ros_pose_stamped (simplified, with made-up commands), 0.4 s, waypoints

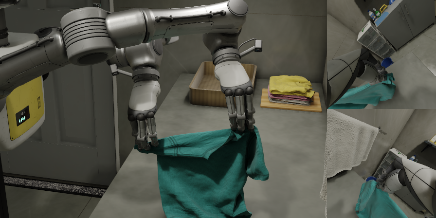R 771 -190 266, 18 -13 -97, 23 -96 18, 0, tips 17 43 134, 27 55 136, 4 54 136, -11 52 131. L 535 -197 197, 14 1 -99, -9 100 0, 0, tips 17 -40 135, 26 -54 136, 9 -55 138, -11 -52 131. Base. Camera 810 -1219 726, -20 90 -38, 98 22 0
right_pose: {position: {x: 0.7709, y: -0.1896, z: 0.2663}, orientation: {x: 0.986, y: 0.125, z: 0.082, w: 0.079}}
right_gripper: {position: 0.0000}
right_thumb: {thumb_x: 0.0173, thumb_y: 0.0435, thumb_z: 0.1344}
right_index: {index_x: 0.0265, index_y: 0.0553, index_z: 0.1361}
right_middle: {middle_x: 0.0043, middle_y: 0.0536, middle_z: 0.1356}
right_ring: {ring_x: -0.0110, ring_y: 0.0517, ring_z: 0.1314}
left_pose: {position: {x: 0.5346, y: -0.1970, z: 0.1972}, orientation: {x: -0.047, y: 0.996, z: 0.004, w: 0.071}}
left_gripper: {position: 0.0000}
left_thumb: {thumb_x: 0.0168, thumb_y: -0.0403, thumb_z: 0.1351}
left_index: {index_x: 0.0259, index_y: -0.0536, index_z: 0.1356}
left_middle: {middle_x: 0.0095, middle_y: -0.0554, middle_z: 0.1376}
left_ring: {ring_x: -0.0114, ring_y: -0.0516, ring_z: 0.1312}
base: {forward: 0.0000, left: 0.0000, turn_left: 0.000}

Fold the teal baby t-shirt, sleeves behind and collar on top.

right_pose: {position: {x: 0.7605, y: -0.1682, z: 0.2519}, orientation: {x: 0.985, y: 0.139, z: 0.064, w: 0.080}}
right_thumb: {thumb_x: 0.0217, thumb_y: 0.0765, thumb_z: 0.1182}
right_index: {index_x: 0.0196, index_y: 0.0339, index_z: 0.1262}
right_middle: {middle_x: 0.0052, middle_y: 0.0435, middle_z: 0.1302}
left_pose: {position: {x: 0.5232, y: -0.1787, z: 0.1835}, orientation: {x: -0.048, y: 0.998, z: 0.002, w: 0.050}}
left_thumb: {thumb_x: 0.0217, thumb_y: -0.0759, thumb_z: 0.1189}
left_index: {index_x: 0.0196, index_y: -0.0345, index_z: 0.1258}
left_middle: {middle_x: 0.0057, middle_y: -0.0411, middle_z: 0.1299}
left_ring: {ring_x: -0.0114, ring_y: -0.0512, ring_z: 0.1310}
base: {forward: 0.0000, left: 0.0002, turn_left: 0.000}
